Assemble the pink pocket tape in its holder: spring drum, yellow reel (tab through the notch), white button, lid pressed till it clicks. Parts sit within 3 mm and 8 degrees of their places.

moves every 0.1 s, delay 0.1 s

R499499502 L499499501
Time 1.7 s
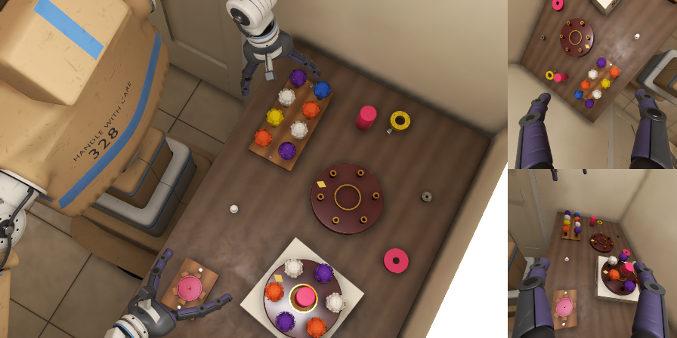C575 R479784275562548562577477441126t500426646i500574647e386772228 L520778372524595481404521484126t500575646i500426647e502691437

B499500496
B498499487
B496497475
B493496462
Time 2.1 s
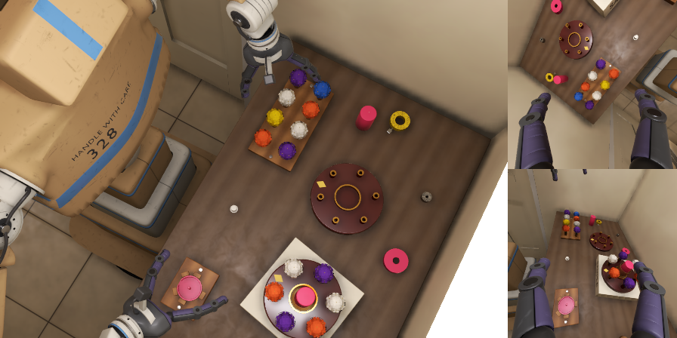C575 R476784274563548561576477439126t500426646i500574647e384772229 L520778370524595481403521486126t500575646i500426647e503691435

B491495450
B490495439
B489494433
B487493427
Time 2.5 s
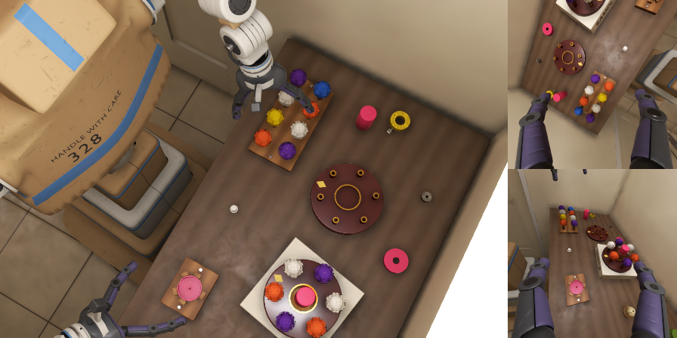C575 R457784266572548550565477428126t500426646i500574647e361772235 L515778354520595477402521502126t500575646i500426647e508690423

L500499502 B486493424
R499498501 B486494423
B487494426
B488493429
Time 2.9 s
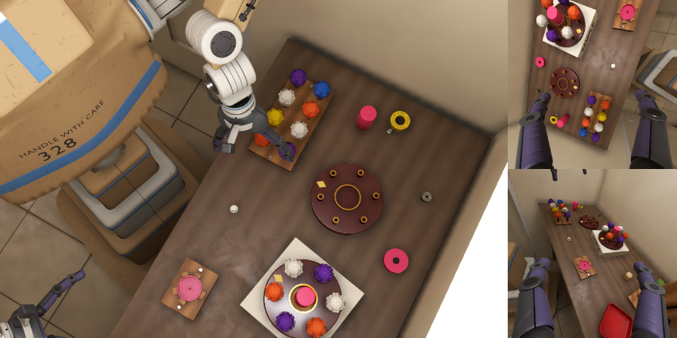C575 R428784260582548532547477415126t500426646i500574647e329772252 L504778333515595473405521524126t500575646i500426647e513691402

B489494437
B490495444
B492496456
B494497466
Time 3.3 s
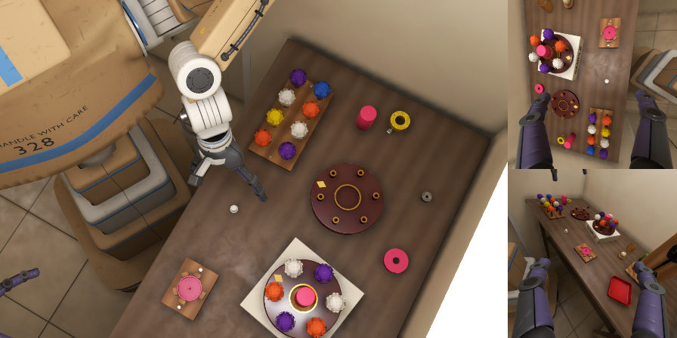C575 R404784260586548517531477408126t500426646i500574647e304772272 L493778318510595471411521541126t500575646i500426647e514691383

B496498478
hold
hold
L502500502t500499500i500501500 B500500500
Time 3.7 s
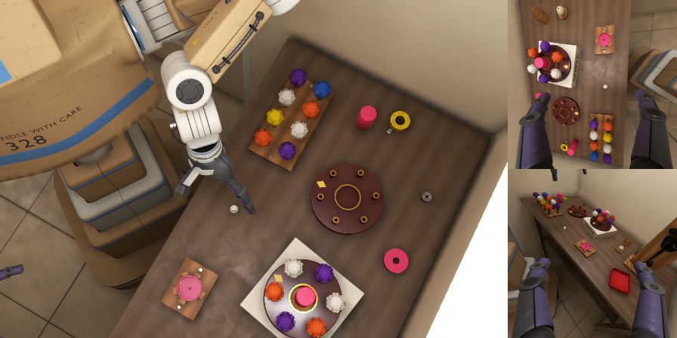C575 R397784261587548513526477406126t500426646i500574647e296772280 L489778314508595471413521545126t500575646i500426647e513691377

L508503503499497501500t500488500i500512500e509508500
L516507504498493502500i500512500e518516502
L528513505497488503500t500489500i500511500e525523507
L538517506495485503500t500493500i500511500e530531512
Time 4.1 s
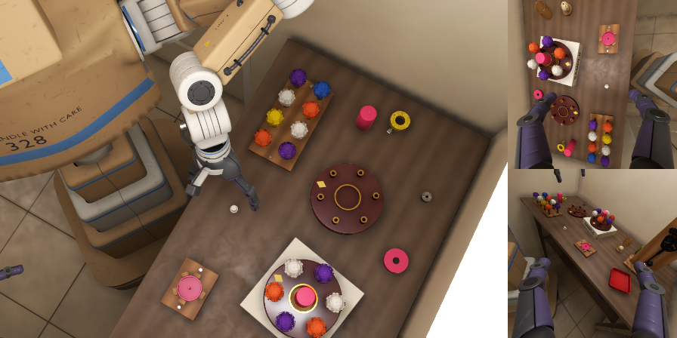C575 R397784261587548512526477406126t500426646i500574647e296772280 L494781315508595469410520539110t500564646i500437647e517694377

L543519507495483503500t500494500i500511500
L543520507495482503500t500495500i500511500
L542520507494482502500t500494500i500511500e523534518
L541520507494482502500t500493500i500511500
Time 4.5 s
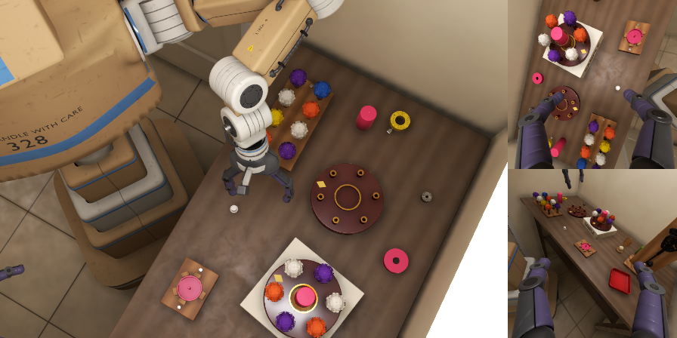C575 R398784262587548513526477406126t500426646i500574647e296772280 L512790317511593465402517513091t500556646i500449647e529707384

L541519506494483502500t500492500i500511500
L542520506493483501500t500492500i500511500
L541520506493483500500t500492500i500512500e510532517
L542520506493482500500t500492500i500512500
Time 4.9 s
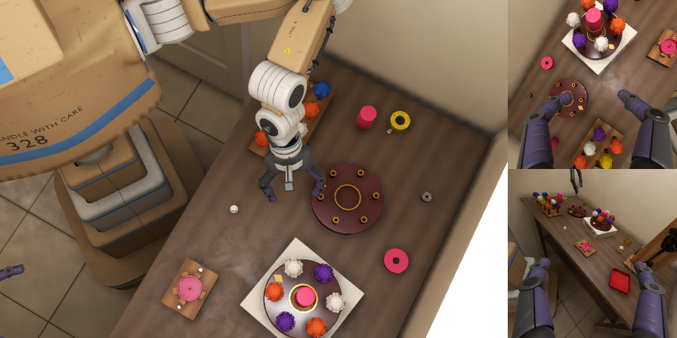C575 R398784262587548513526477406126t500426646i500574647e296772280 L530799319518590461402514487068t500547646i500462647e536721393

L541519506493483500500t500492500i500505500
L541519506493482500500t500490500i500505500e504525514
L541519506494482499500t500488500e503521508
L540519505493483498500t500497499i500507498e501514507
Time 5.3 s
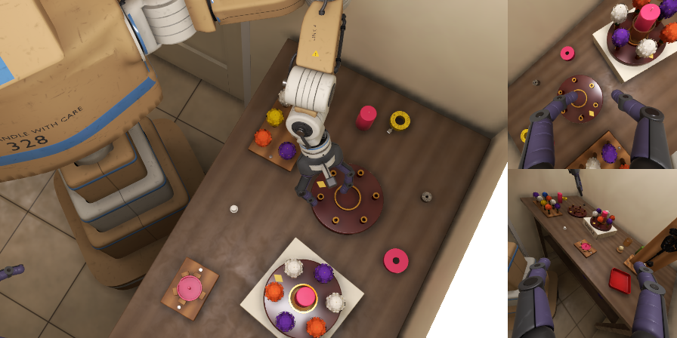C575 R398784262587548513526477406126t500426646i500574647e296772280 L549808321528587459409510460049t500536647i500470647e539733401

L540519504493483498500t500490497i500518495e501515505
L540519504493483498500t500496499i500505499
L539519505493483497500t500490499i500509498
L539519504493483497500t500501501i500491502
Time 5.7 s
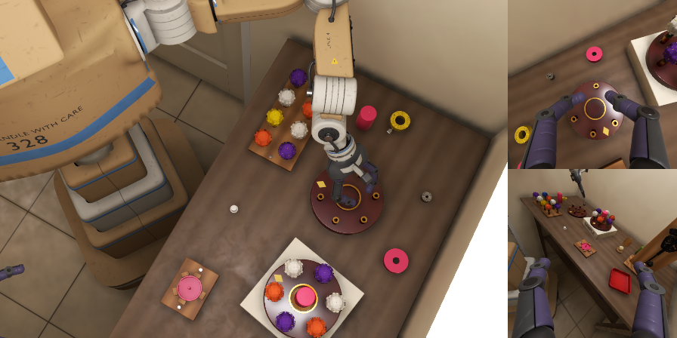C575 R398784262587548512526477406126t500426646i500574647e296772280 L567817323540582460423507437029t500527645i500481644e540740403

L539519503494483497500t500502501
L541520503494483496500i500491502
L540520503494483495500
L540520503494483495500
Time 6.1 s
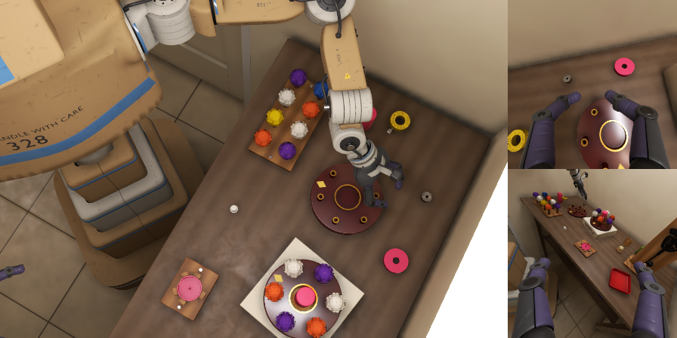C575 R398784262587548512526477406126t500426646i500574647e296772280 L585826325554577466441505419037t500528646i500474646e540744399

L539521503494483495500
L539522502494483495500
L533520501495486496500
L524516500497489496500
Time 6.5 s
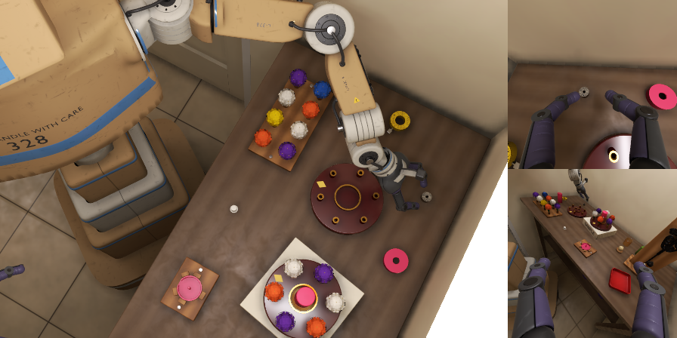C575 R398784262587548512526477406126t500426646i500574647e296772280 L603836328566571476464502407038t500528646i500473646e540750388

L514512499498493497500
L507509498498496498500
L502506498
L499503499
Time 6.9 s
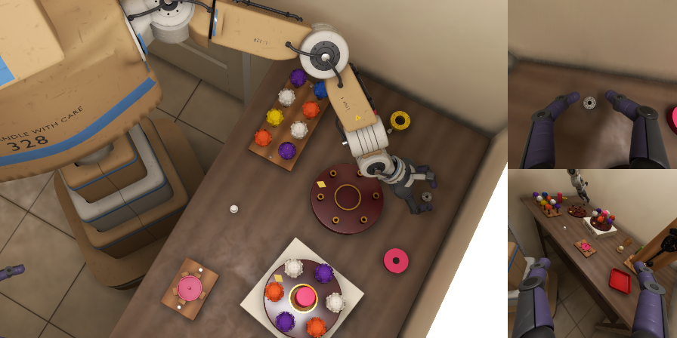C575 R398784262587548512526477406126t500426646i500574647e295772280 L610842328570568481473500404038t500528646i500473646e538757380

L499501499
hold
hold
hold
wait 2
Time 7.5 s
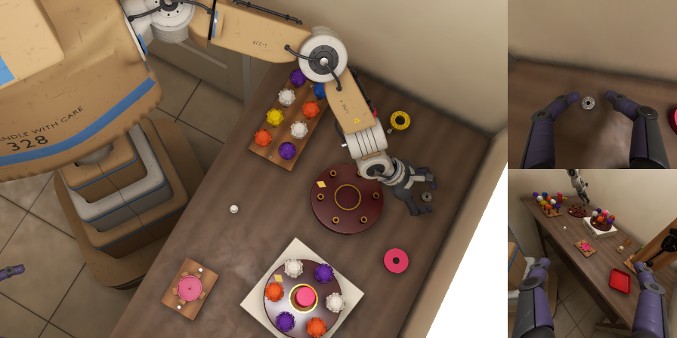C575 R398784262587548513526477406126t500426646i500574647e295772280 L610843327570568480473500404038t500528646i500473646e538758379

hold
L498497502
L498496502
hold
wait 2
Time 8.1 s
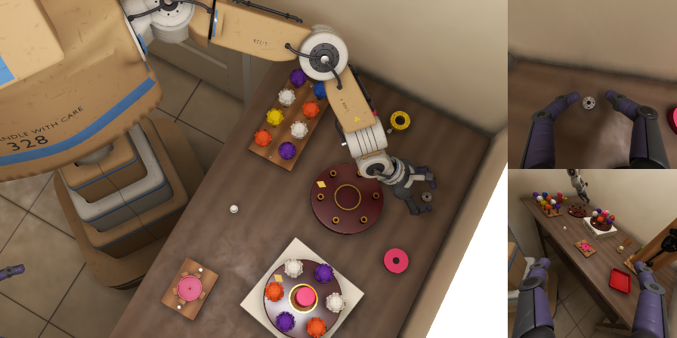C575 R398784262587548513526477406126t500426646i500574647e295772280 L610843328571568480473500404038t500528646i500473646e538757379

L498501502
L498504505
L498506506
L498508505
L498510503
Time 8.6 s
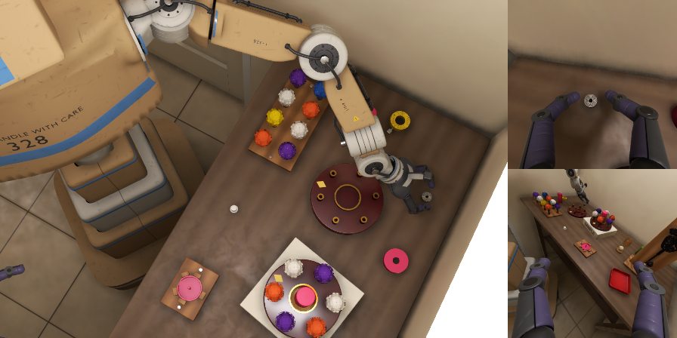C575 R398784262587548513526477406126t500426646i500574647e295772280 L609845329570568480473500404038t500528646i500473646e538758380

L499510502
L499508502
L499506501t500495500i500505500
L499502501
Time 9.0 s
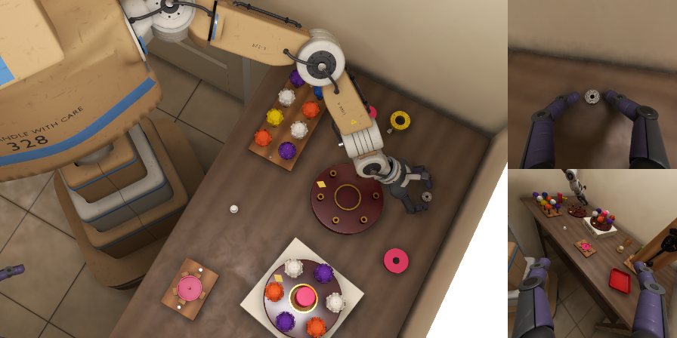C575 R398784262587548513526477406126t500426646i500574647e295772280 L609849330570568480473500404038t500528646i500473646e537762378

L499500501
L499499501t500495500i500505500
Li500505500
Lt500496500
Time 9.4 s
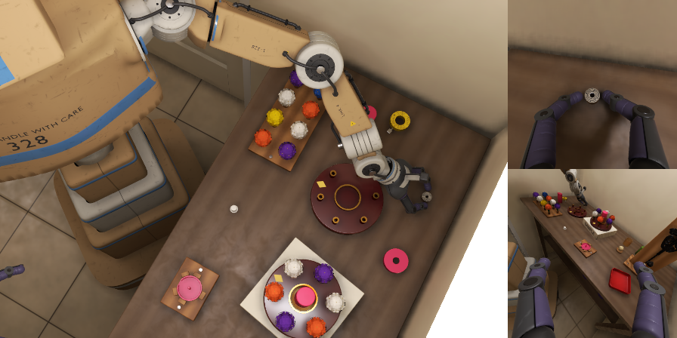C575 R398784262587548513526477406126t500426646i500574647e295772280 L609851330570568480473500404028t500522646i500478646e537763378

Lt500496500i500505500
Lt500496500i500505500
Lt500499499i500502499
Lt500495498i500508497
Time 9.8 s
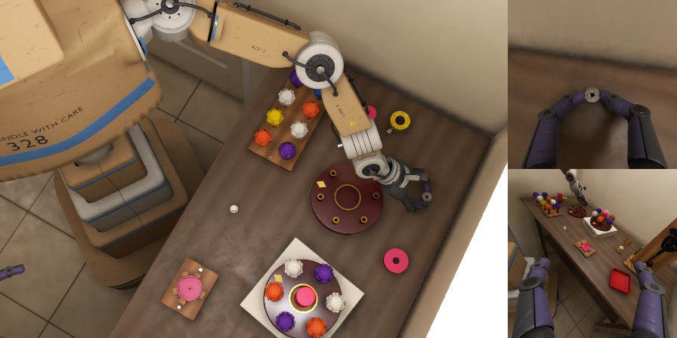C575 R398784262587548513526477406126t500426646i500574647e295772280 L609851330570568480473500404020t500518646i500482647e537763378

Lt500491496i500514494
L499496501t500489496i500516494
L498488501
L496478501
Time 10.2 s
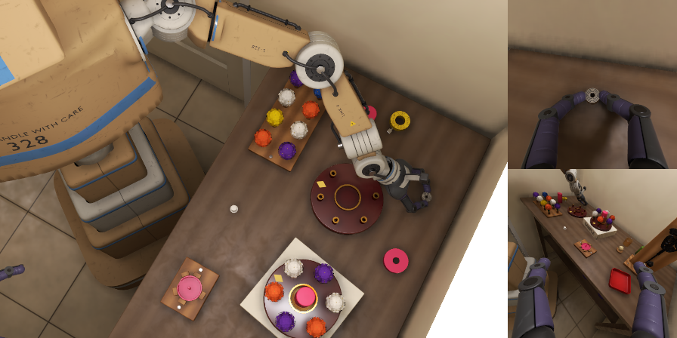C575 R398784262587548513526477406126t500426646i500574647e295772280 L609850330570568480473500404018t500518645i500483646e537762378

L485467502500502500500
L472463503500505500500
L459469502500508500500
L450479501500509500500
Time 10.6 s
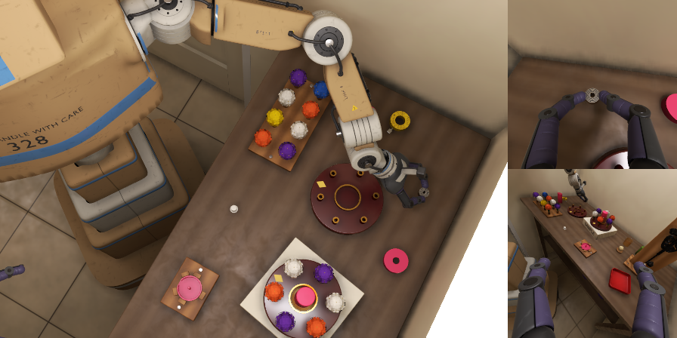C575 R398784262587548513526477406126t500426646i500574647e295772280 L603838330570568478470500405018t500518645i500483646e540753388

L446486500500510500500
L446490498500510500500
L445492496500511501500
L444494495500511501500
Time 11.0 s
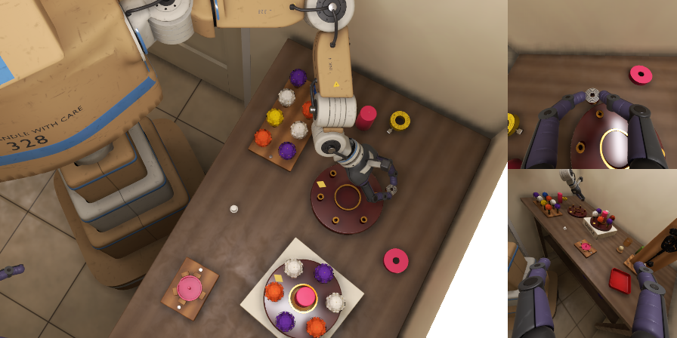C575 R398784262587548513526477406126t500426646i500574647e296772280 L581832330566568468457500410018t500518645i500483646e540749399

L446495494500511500500
L446496491500511500500
L447497489500511500500
L447498487500511500500e502501473
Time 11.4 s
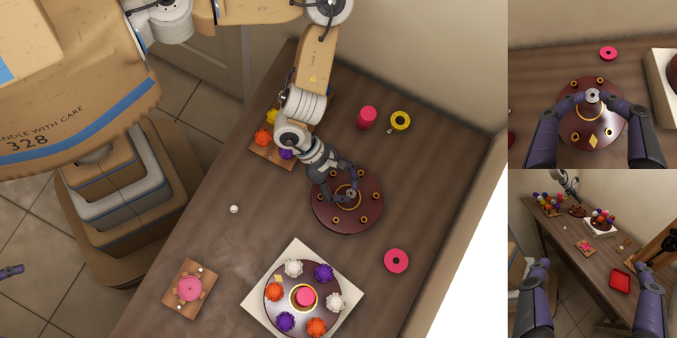C575 R398784262587548513526477406126t500426646i500574647e296772280 L558830327560568458442500418018t500518645i500483646e540750401

L448498486500511500500
L450498485500510501500
L457499486501509501500
L466499487501507500500e487508437
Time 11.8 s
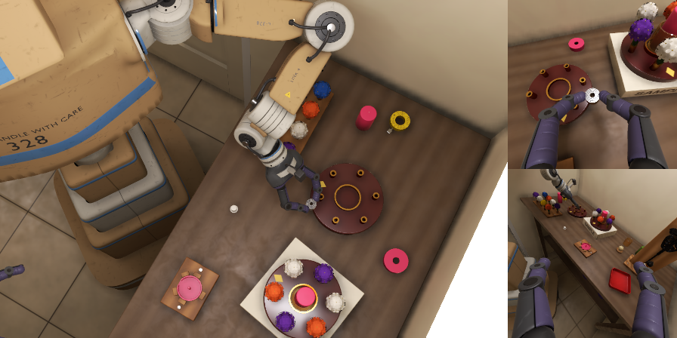C575 R398784262587548513526477406126t500426646i500574647e296772280 L535829320552568449430500429018t500518645i500483646e540751386

L468500488500506500500e476498422
L467500486500506500500e457476404
L470498485500506499500e439465404
L472496484500506498500e432471423
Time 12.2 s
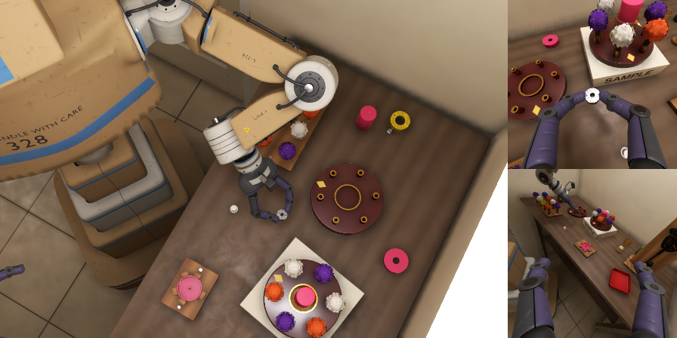C575 R398784262587548512526477406126t500426646i500574647e295772280 L520830314545569443422498438018t500518645i500483646e530749355

L467497481501507499500e436482445
L459499477501508499500e440485461
L456500474500509500500e450487473
L455500472500510500500e467490485
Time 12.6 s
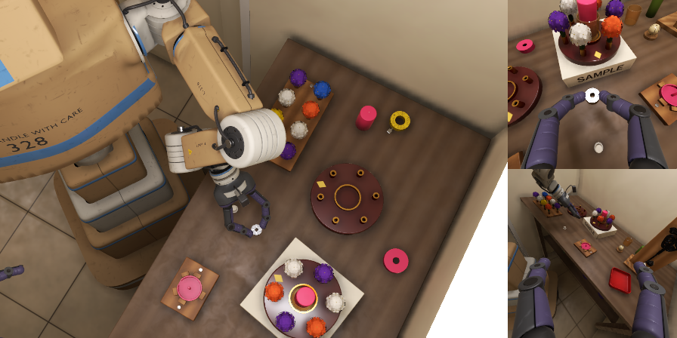C575 R397784261587548513526477406126t500426646i500574647e296773280 L505829305539568438415500447018t500518645i500483646e502740329

L456502472501511500500e489498495
L456501469500511500500e497502499
L459502468500511501500e506507501
L459504467500511501500e513516504
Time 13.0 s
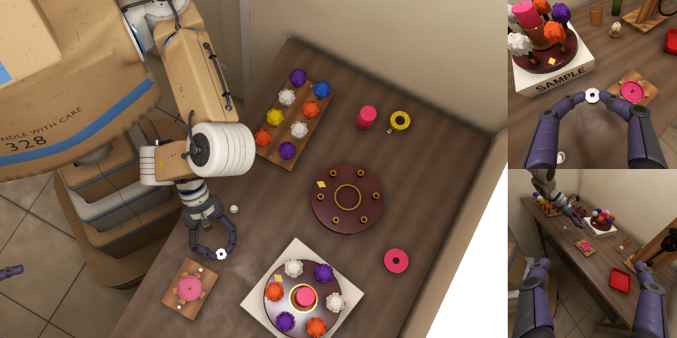C575 R397784261587548513526477406126t500426646i500574647e296772280 L486830291530568433408501460018t500518645i500483646e492738325

L466507470499510501500e514521506
L474508476499507501500e507517501
L484510485499505500500e501513500
L492510493e504512501
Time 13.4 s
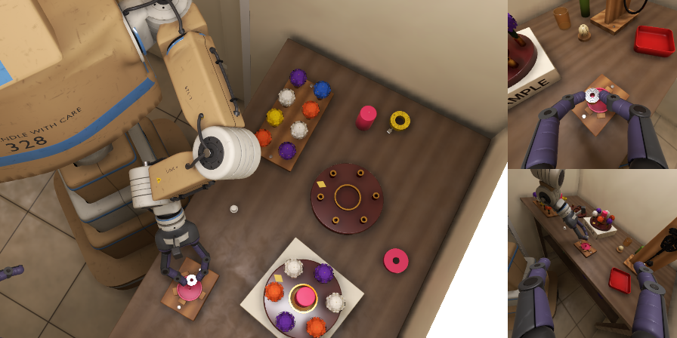C575 R397784261587548512526477406126t500426646i500574647e296772280 L470834278520568430404500472018t500518645i500483646e495745325

L498508499e507511502
L500505502500501501500e507508504
L501503503e507505503
Le503500501
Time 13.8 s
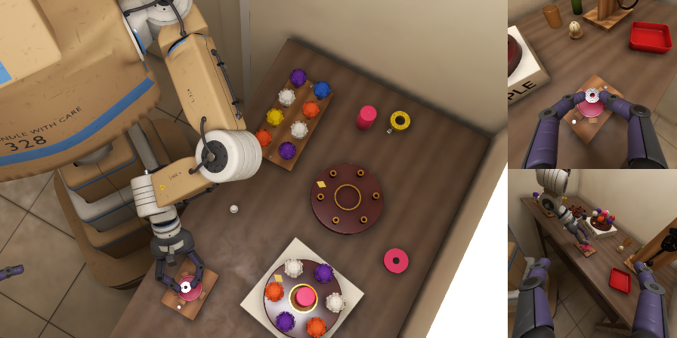C575 R397784262587548513526477406126t500426646i500574647e296772280 L468838276519568429403500475018t500518645i500483646e496750326

hold
hold
hold
hold
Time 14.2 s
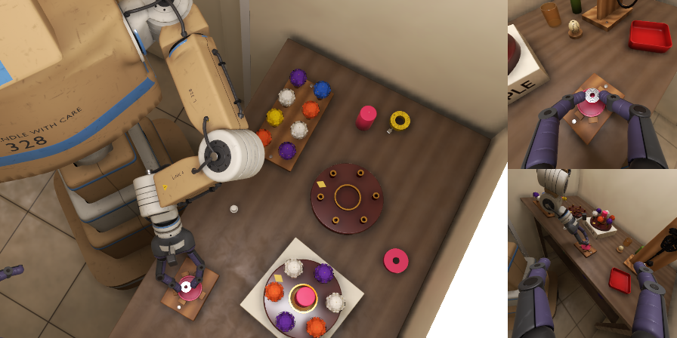C575 R397784261587548513526477406126t500426646i500574647e296772280 L468838276518568429403500475018t500518645i500483646e497750326

hold
hold
L501499502
hold
L501499502
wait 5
L501500502
L502502502
L502503502
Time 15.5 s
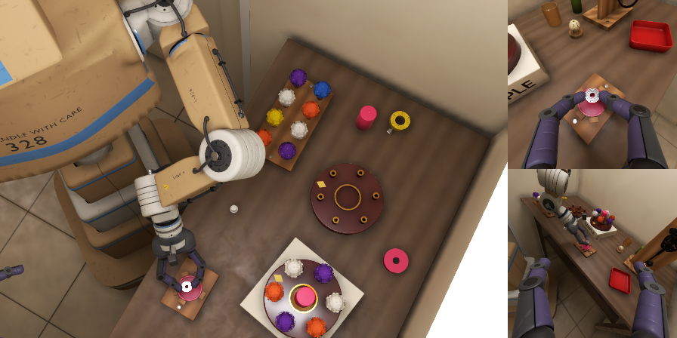C575 R397784261587548513526477406126t500426646i500574647e296772280 L469839276518568429403500475018t500518645i500483646e497750326

L501504501e503507503
L500504501e503509504
L500504502e505508503
L500504502e503507503
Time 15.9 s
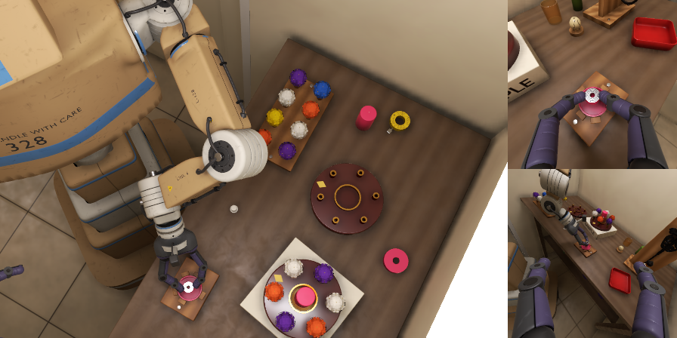C575 R397784261587548513526477406126t500426646i500574647e296772280 L469841276518568429403500475018t500518645i500483646e498753327

L500504502e499504501
L500504502e498502500
L500504501
L500505501
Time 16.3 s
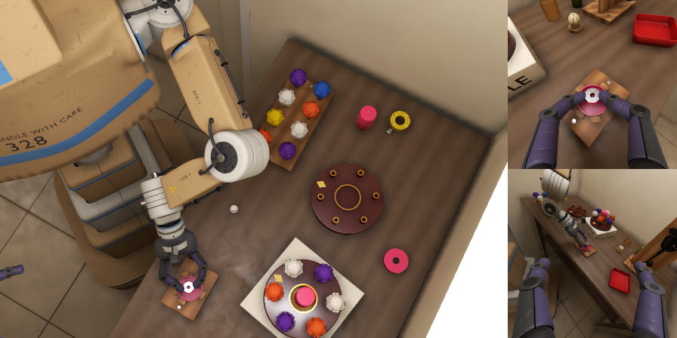C575 R397784261587548513526477406126t500426646i500574647e296772280 L469843276518568429403500475018t500518645i500483646e499755328

L500505502e500505501
L500503502t500494498i500508497e502506502
Lt500499500i500501500
Lt500502500i500498500
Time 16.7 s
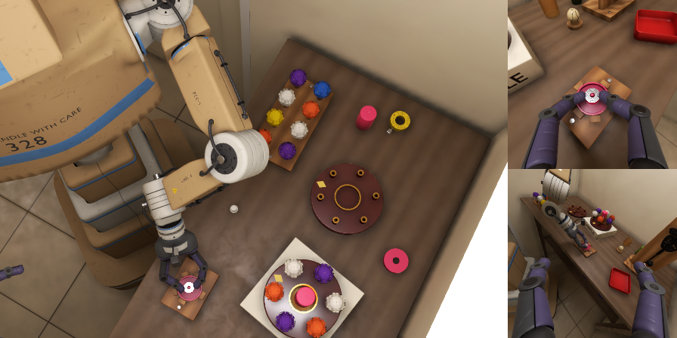C575 R397784261587548513526477406126t500426646i500574647e296772280 L469846276518568429403500475018t500518645i500483646e499757328

Lt500504500i500496500
Lt500506500i500494500
Lt500506500
Lt500503500
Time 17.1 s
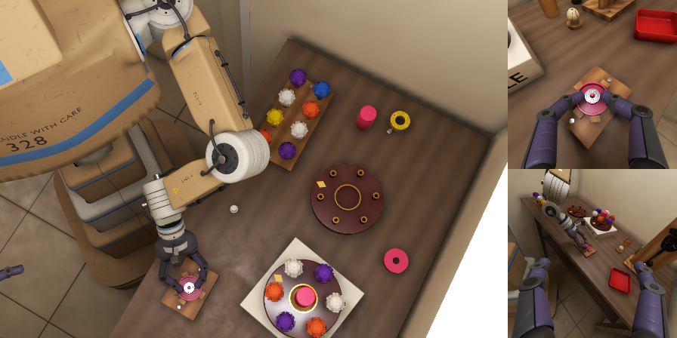C575 R397784261587548513526477406126t500426646i500574647e296772280 L469846276518568429403500475026t500522646i500479646e499757328

hold
hold
hold
L502489502500499500500
L507479503500498500500
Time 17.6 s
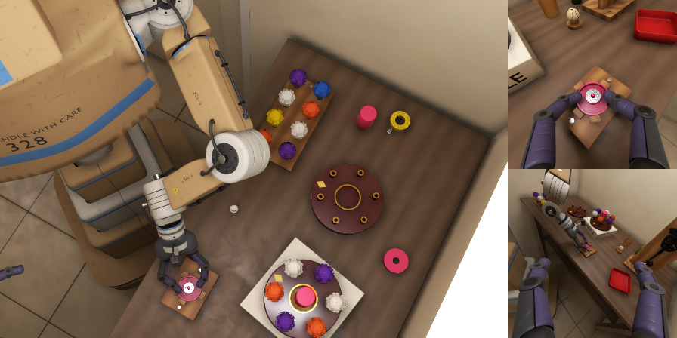C575 R397784261587548513526477406126t500426646i500574647e296772280 L469845276518568429403500475032t500524646i500476646e499757328

L522476508502494501500
L538478513503489501500t500507500i500494500
L547483516504486501500t500516500i500484500
L550489518504486501500
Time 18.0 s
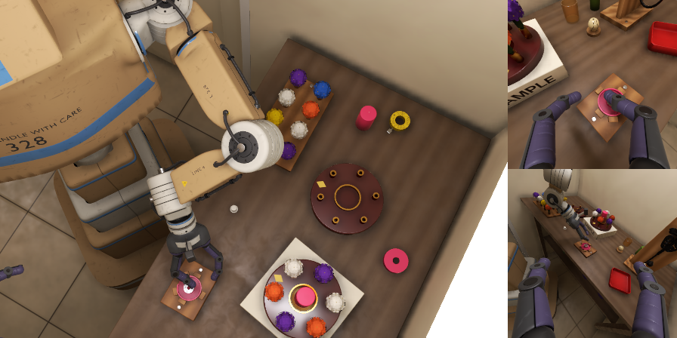C575 R397784261587548513526477406126t500426646i500574647e296772280 L481836280525571434406500465038t500528646i500473647e506753332

L549493519504486502500
L549494521504485502500
L549495522504484502500
L548496524504485503500
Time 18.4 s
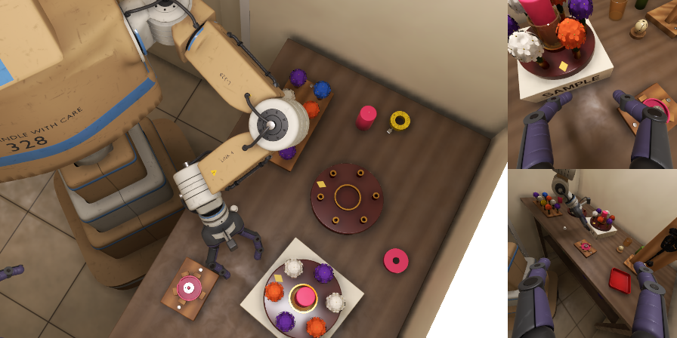C575 R397784261587548513526477406126t500426646i500574647e296772280 L502834288535575445416499446063t500540646i500461646e518749340

L547497525504485503500
L546497526504485503500
L545497527504485503500e517491527
L545497528503485503500
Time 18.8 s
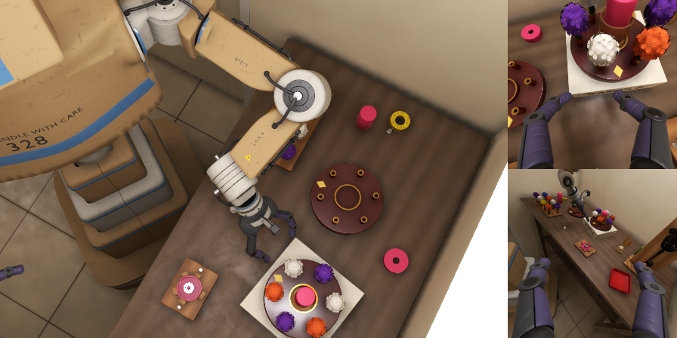C575 R397784261587548513526477406126t500426646i500574647e295772280 L523833299542580458430499428064t500540646i500460646e528746352

L544498530503484503500
L543498531503485504500
L542498532503485504500
L541498533503485504500
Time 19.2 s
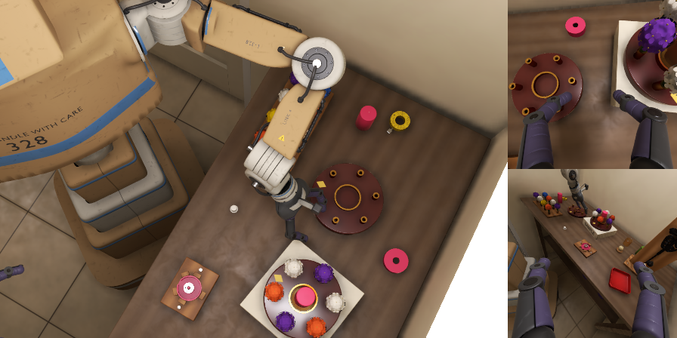C575 R397784261587548513526477406126t500426646i500574647e295772280 L542833312546584472449499414064t500540646i500460646e535743366

L540498535502485504500
L538499536502485504500
L537499537502485504500e505499525
L538499538501484504500e503498525
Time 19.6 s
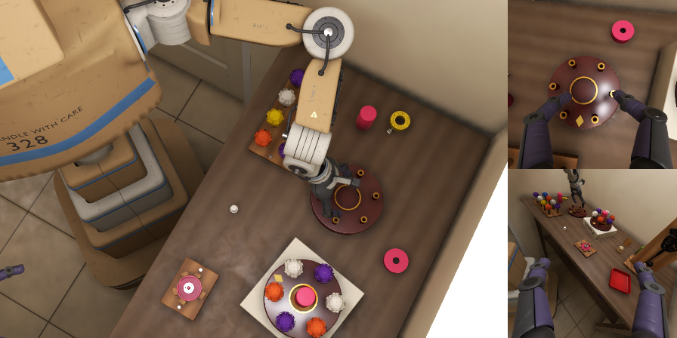C575 R398784262587548513526477406126t500426646i500574647e295772280 L559833327545588485469500405064t500540646i500460646e539743380

L537499539501484505500e502500524
L534500540501485505500e501501522
L533500542501486504500
L532500542500486504500
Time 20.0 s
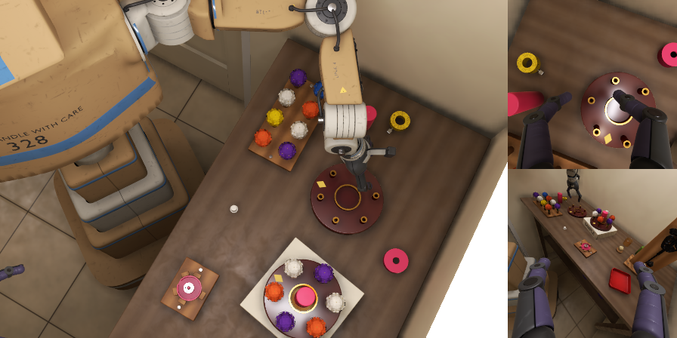C575 R398784262587548513526477406126t500426646i500574647e296772280 L575833344540592496492500400064t500540646i500460646e541743392

L531501543500485504500
L530501544500485504500
L529503545500485504500
L527504544500486504500
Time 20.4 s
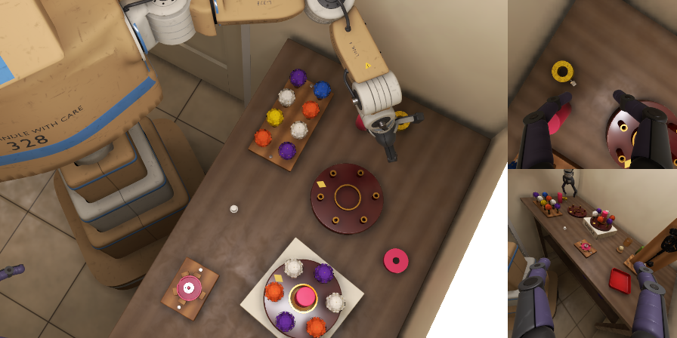C575 R398784262587548513526477406126t500426646i500574647e296772280 L589834363533594504514500401064t500540646i500460646e540744400

L521507537499489503500
L515509528499492502500
L508510518500495501500
L503509508500497500500
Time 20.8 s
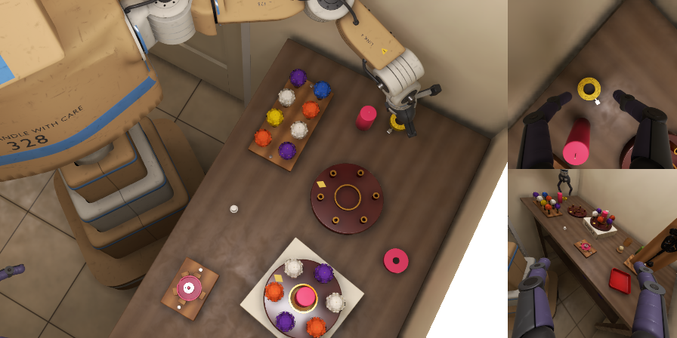C575 R398784262587548512526477406126t500426646i500574647e296772280 L597839377528596508529500404064t500540646i500460646e540746402

L500507502
L499504501
hold
hold
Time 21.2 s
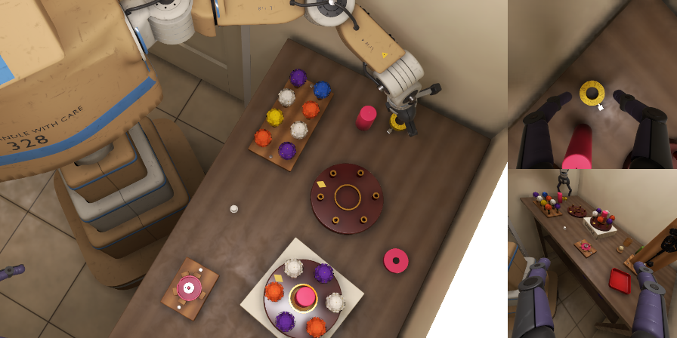C575 R398784262587548513526477406126t500426646i500574647e296772280 L598842378528596509530500405064t500540646i500460646e540748400

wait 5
L497498500
hold
L498498500
hold
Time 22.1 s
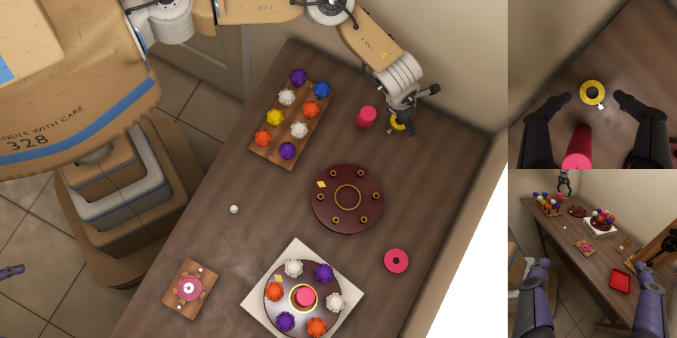C575 R398784262587548512526477406126t500426646i500574647e296772280 L598842378528596509530500405064t500540646i500460646e540748401

hold
L498504501
L498510501
L498513501
L498514500
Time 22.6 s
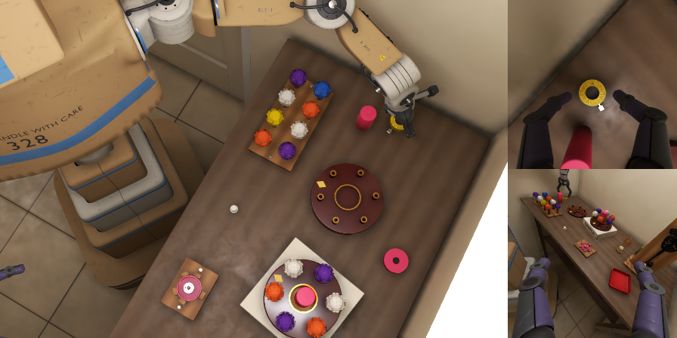C575 R398784262587548512526477406126t500426646i500574647e296772280 L597845378528596509530500405064t500540646i500460646e540749400

L498511500
L499507501t500495500i500505500
L499503501
Lt500495500i500505500
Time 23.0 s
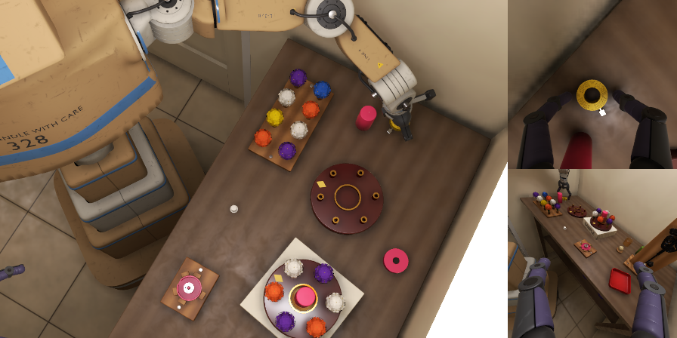C575 R398784262587548512526477406126t500426646i500574647e296772280 L597850378528596509530500405060t500538646i500462646e540752398

L499499500t500495500i500505500
Lt500496500i500505500
Lt500496500i500505500
Lt500496500i500505500
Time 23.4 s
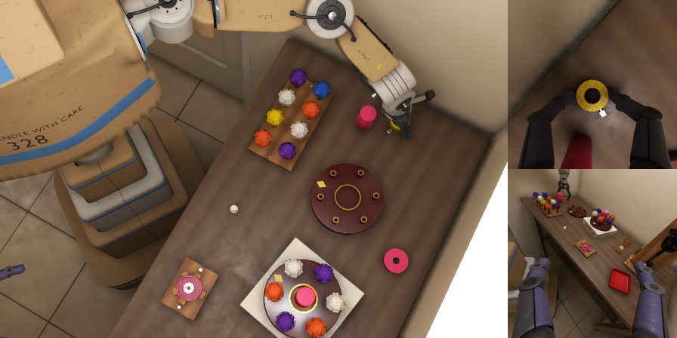C575 R398784262587548512526477406126t500426646i500574647e296772280 L597851378528596509530500405048t500533646i500468647e540752397

Lt500496500i500505500
Lt500498500i500503499
Lt500495499i500510498
Lt500490498i500516496
L498496500t500489497i500517496
L498487500t500488497i500517496
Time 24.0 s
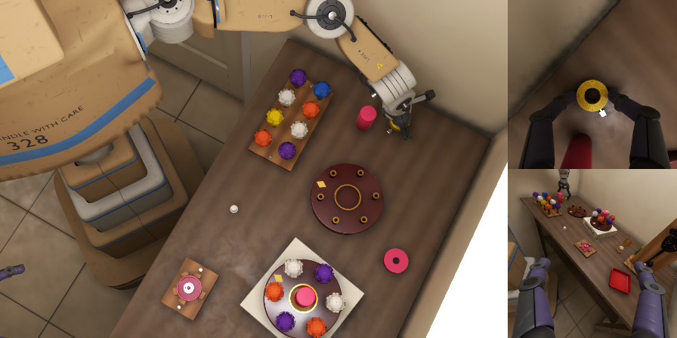C575 R398784262587548512526477406126t500426646i500574647e296772280 L597851378528596509530500405044t500531646i500470646e540752397

L498476500t500488497
L496461499500501500500
L493449496500502500500
L484448489501504500500
